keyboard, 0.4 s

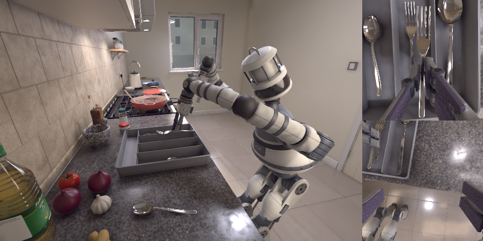R 65 249 970, -38 91 -14, -34 0 94, 120. L -29 348 776, -30 95 1, -17 -7 98, 7. Camera 1340, -1 37 93, 100 2 0

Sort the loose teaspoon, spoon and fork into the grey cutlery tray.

L> a8 f37 s1 x1
